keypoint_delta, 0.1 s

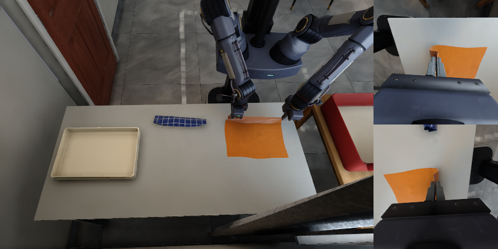R 238 894 546, 1 100 6, 5 -6 100, 2. L 493 895 536, -1 100 6, -6 6 -100, 2. Base. Camera 986, 1 88 48, 100 -1 0

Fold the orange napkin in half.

R496495448499500515499499506 L499496448505499514504498505 B500500500
